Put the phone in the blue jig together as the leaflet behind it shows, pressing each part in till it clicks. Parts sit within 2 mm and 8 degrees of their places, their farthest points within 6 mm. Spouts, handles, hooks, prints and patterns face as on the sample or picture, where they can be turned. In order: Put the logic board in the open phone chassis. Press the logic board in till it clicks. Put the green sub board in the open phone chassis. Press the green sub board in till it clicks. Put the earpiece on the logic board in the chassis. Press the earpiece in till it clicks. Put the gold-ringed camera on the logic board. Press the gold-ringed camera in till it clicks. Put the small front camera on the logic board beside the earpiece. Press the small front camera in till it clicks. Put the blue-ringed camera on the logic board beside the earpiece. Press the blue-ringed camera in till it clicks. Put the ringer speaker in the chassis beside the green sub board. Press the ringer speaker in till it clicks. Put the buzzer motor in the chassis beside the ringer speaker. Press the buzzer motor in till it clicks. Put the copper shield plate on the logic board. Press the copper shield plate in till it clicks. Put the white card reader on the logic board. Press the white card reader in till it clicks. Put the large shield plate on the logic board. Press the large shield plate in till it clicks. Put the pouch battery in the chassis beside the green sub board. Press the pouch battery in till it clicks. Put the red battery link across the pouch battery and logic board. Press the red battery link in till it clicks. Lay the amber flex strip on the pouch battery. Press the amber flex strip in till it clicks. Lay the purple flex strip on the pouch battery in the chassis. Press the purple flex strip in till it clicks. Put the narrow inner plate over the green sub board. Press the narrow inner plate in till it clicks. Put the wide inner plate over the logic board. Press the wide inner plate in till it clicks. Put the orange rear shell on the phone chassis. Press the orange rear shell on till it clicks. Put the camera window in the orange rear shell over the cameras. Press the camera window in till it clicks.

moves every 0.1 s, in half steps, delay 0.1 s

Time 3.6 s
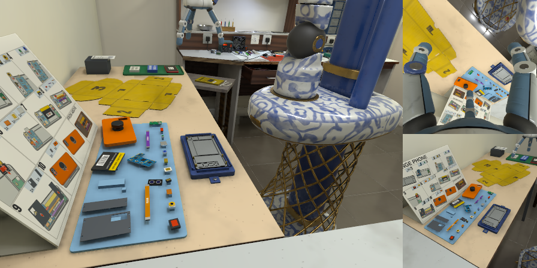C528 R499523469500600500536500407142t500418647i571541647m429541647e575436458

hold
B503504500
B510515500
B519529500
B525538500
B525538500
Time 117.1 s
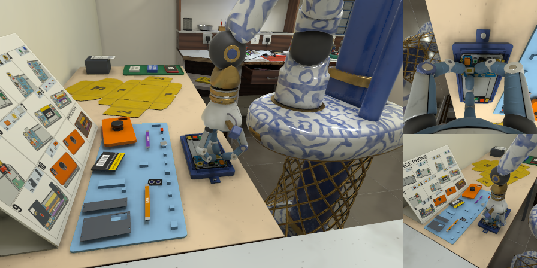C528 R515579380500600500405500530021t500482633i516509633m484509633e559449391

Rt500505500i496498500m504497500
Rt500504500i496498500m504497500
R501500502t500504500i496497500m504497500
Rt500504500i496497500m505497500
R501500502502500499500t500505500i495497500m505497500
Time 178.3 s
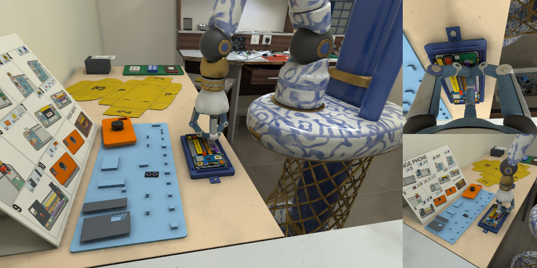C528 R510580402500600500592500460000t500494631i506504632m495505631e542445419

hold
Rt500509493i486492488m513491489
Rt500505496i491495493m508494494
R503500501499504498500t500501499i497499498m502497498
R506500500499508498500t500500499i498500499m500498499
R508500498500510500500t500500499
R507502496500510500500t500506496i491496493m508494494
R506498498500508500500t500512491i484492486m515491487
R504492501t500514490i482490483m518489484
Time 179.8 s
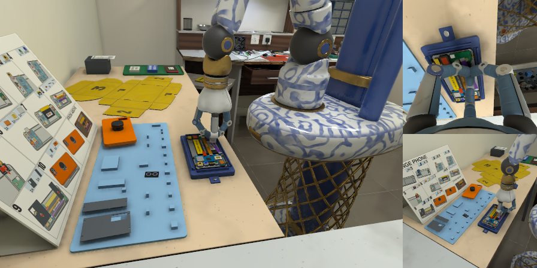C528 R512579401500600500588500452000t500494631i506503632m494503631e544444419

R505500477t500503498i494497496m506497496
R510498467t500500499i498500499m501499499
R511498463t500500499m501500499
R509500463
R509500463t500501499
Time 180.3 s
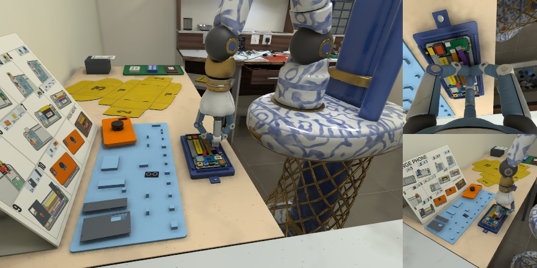C528 R513579396500600500588500452000t500493632i506504633m494504632e545444416

R508500472m502499499
R504500486
hold
Rt500502499
hold
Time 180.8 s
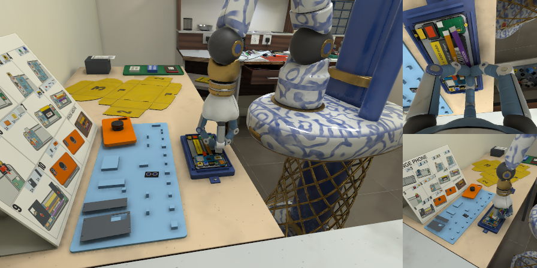C528 R515579390500600500588500452000t500492632i506505633m493505632e545445413

hold
R500502500
hold
R500504500t500502499
R500504500
hold
R500502500
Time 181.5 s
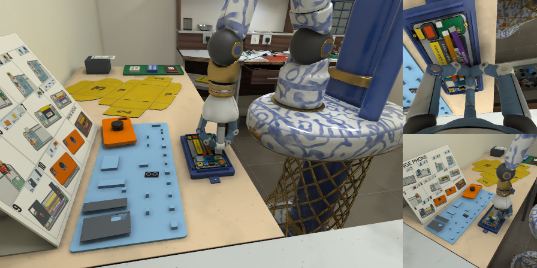C528 R515580390500600500588500452000t500493632i506505633m493505632e544445413

R500504500m503499499
Rt500503499
R500500500i496498497m504498498
Rt500509494i489494491m511494492
Rt500513490i483490484m517490485
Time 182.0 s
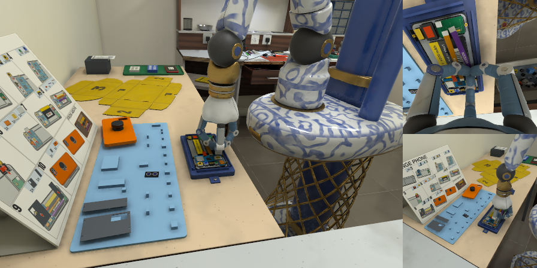C528 R515580389500600500588500452000t500494632i506505633m494505632e544445413

Rt500514489i481488482m518489483
Rt500514489
hold
Ri482488483m518489483
Rt500511491i485490486m515491486
Rt500508494i489492491m512493491
R498500501500502500500t500513489i483489483m518490483
R496500499500508500500t500514489i482489483m518489483
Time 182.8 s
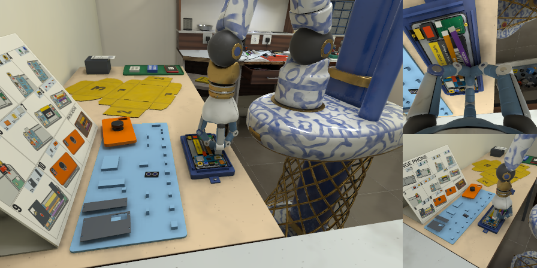C528 R515580389500600500588500452000t500494632i505504632m494503632e544445413

R493500498500510500500
R493500498500510500500
R496496499500508500500
R500490500
R500490500
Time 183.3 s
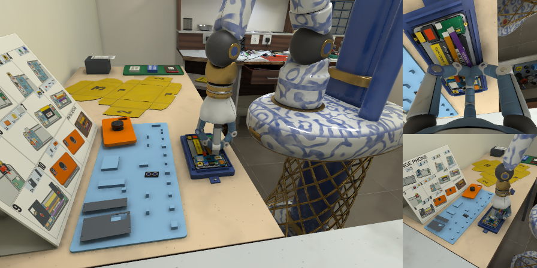C528 R513580389500600500584500446000t500495632i505504632m494503632e544446412

R500496500
hold
hold
R497500516
R492500532t500510492i486492488m514492488
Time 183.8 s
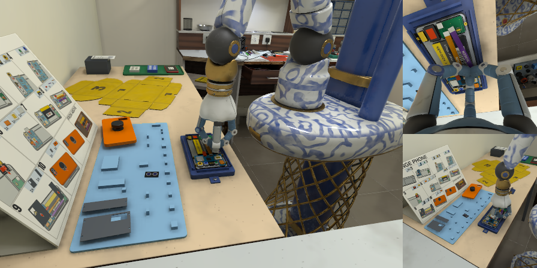C528 R513579389500600500584500446000t500495632i505504632m494503632e545445413

R488498540t500505495i491495493m509496493
R488498540t500501499i497498498m503499498
R488500540t500500499i499499499m502500499
R489500537m502500499
R493500523i498499498
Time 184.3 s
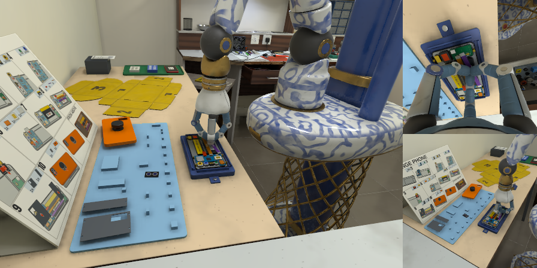C528 R510579400500600500584499445000t500492633i506504633m494504632e543444418

hold
hold
hold
hold
R500502500501500502500
R500504500
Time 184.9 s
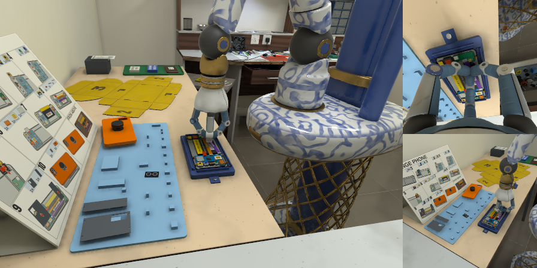C528 R510579402500600500584500445000t500492632i507504632m494504632e543444420

R500504500
Rt500502499
R500502500
R500504500
R500504500
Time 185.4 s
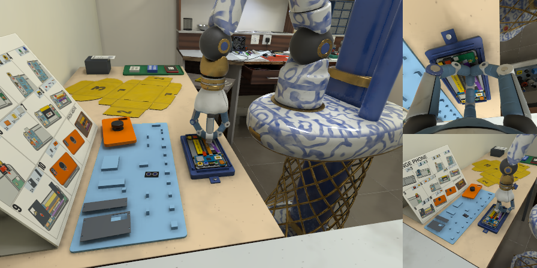C528 R510580402500600500584500445000t500492632i507505633m494504632e543445419

hold
R500500500t500507495i491494493m509495493
Rt500512491i484491486m515491487
Rt500515489i481489482m518490483
hold
Rm518490484
hold
Rt500512490i484490485m516491485
Rt500508494i489492491m512494491
R502500499500502500500t500504497i494495495m507497495
R506500498500508500500t500500499i499498499m502500499
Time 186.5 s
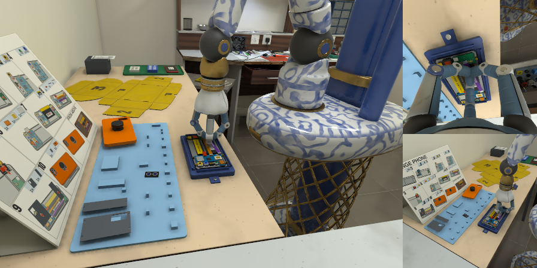C528 R510580402500600500584500445000t500494632i505504632m494504631e542445419

R508500499500512500500t500500499i499498499
R510502499500514500500i499498499m502500499
R508498499500512500500m502500499
R506492500t500506496i493495494m507497494
R502490499t500509494i490493491m510495491
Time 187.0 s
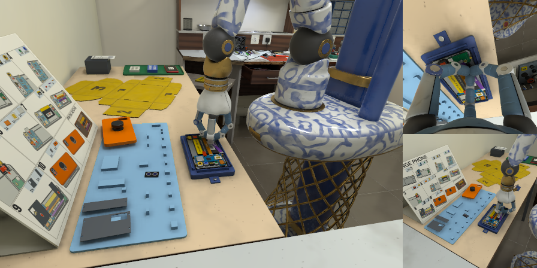C528 R512580401499600500578501437000t500492632i507504632m494504632e544444418

R500494500t500504497i495496496m505498496
Rt500500499i499499500m501500500
hold
Rt500501499i499499499
R502500493
R506500479
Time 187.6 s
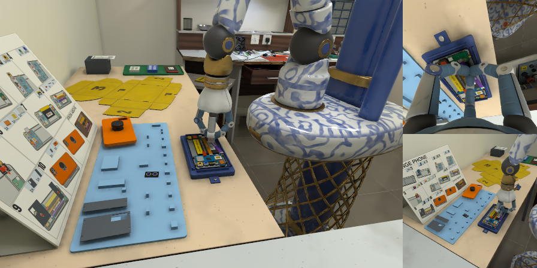C528 R512579401499600500578500437000t500492632i507503632m493504632e545444419

R508500468499500498500
R509500463
R509500463t500502499
R511498463
R509498470
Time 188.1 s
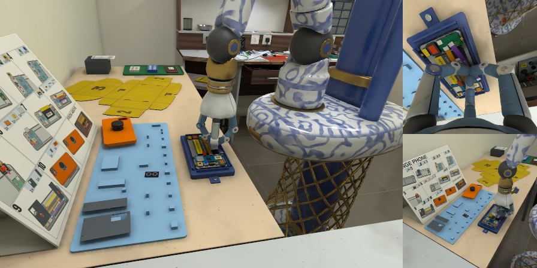C528 R514579394500600500578500437000t500492632i507504632m494504632e545444415

R505500484t500502499
Rm502500499
hold
Rt500503499
hold
R499502503
R499504503
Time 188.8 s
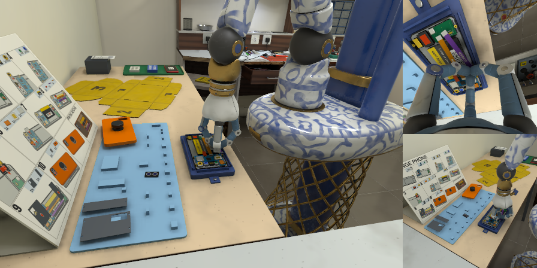C528 R515579389500600500578500437000t500493633i507504632m494505632e546445413

R500504500
Ri497498499
R500502500m503499499
R500504500i497498498
R500504500
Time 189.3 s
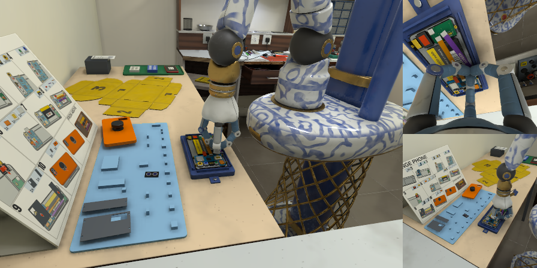C528 R515580390500600500578500437000t500493633i507504633m494505632e545445413

hold
R500500500t500507495i492495493m508496494
Rt500512491i485491487m515491487
Rt500514488i481489482m518489483
Rt500514489i482489483
Rm517489484
hold
Rt500513490i483490484m517490485
Rt500509494i487493490m512493490
R500500500500502500500t500504497i492496495m507495495
R498500501500506500500t500500499i498500499m501498499
R494500500500510500500t500500499m501499499
